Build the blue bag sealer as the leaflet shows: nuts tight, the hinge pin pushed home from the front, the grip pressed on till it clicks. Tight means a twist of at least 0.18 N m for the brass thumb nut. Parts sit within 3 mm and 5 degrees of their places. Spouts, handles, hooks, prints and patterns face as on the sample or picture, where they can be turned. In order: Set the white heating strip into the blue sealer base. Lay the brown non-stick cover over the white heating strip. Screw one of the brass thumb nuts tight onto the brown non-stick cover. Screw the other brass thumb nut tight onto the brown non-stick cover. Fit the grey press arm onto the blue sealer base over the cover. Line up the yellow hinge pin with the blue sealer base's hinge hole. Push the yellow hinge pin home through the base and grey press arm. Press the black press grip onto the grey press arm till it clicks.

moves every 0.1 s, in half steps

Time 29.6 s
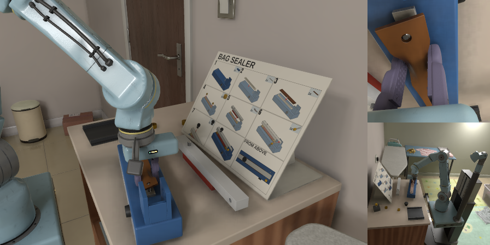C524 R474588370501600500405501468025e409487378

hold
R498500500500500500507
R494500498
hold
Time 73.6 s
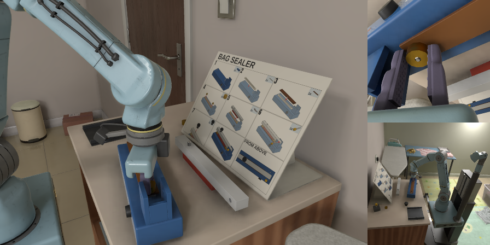C524 R478585366500600500506500600024e413488383

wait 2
R502508500500506500500
R502514498500516500500
R504516498500536500500
R506516498500552500500
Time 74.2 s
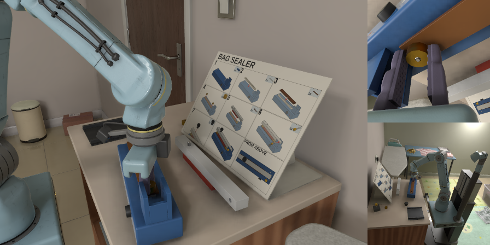C524 R479585366500600500519500598024e414488383

R506516496500560500500
R506516496500558500500
R504516496500538502500
hold
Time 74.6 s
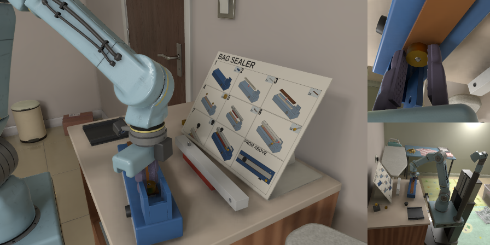C524 R480585366501600500553500585024e415488384

hold
R500508498
R500502498
hold
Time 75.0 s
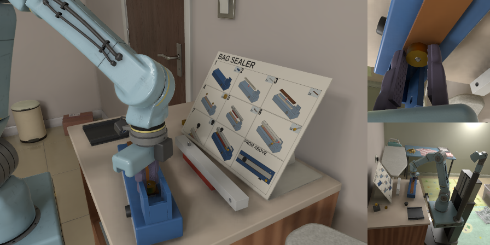C524 R480585366500600500554500584024e415488384

hold
R500500498500502500510
R500500498500502500507
hold
hold
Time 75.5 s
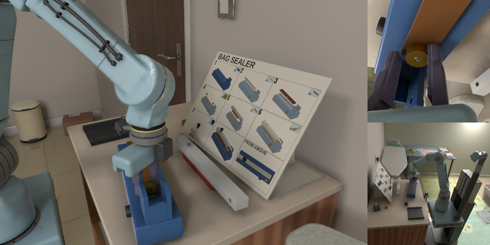C524 R480585366500600500555500584032e415488384

hold
R500500498
R502502500
hold
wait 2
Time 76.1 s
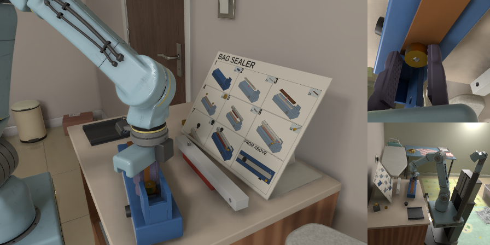C524 R480585366500600500555500584032e415489384

R500482500
R500464504
R501456518500498500500
R505460538
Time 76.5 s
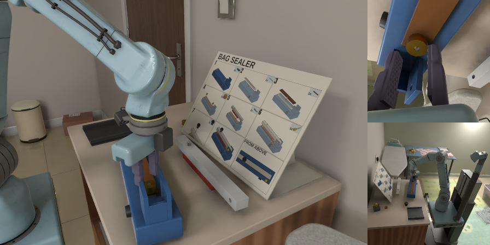C524 R480579367500600500554500584032e412487385

R509480569500498500500
R512500591500496500500
R513508605500496500500
R512510609500496500500
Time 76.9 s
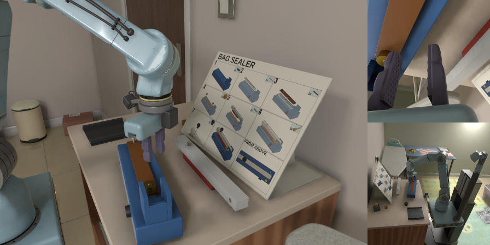C524 R483577385500600500552500585032e411487389

R512510613500496500500
R512510611500496500500
R512510609502494500500
R512512609502494500500
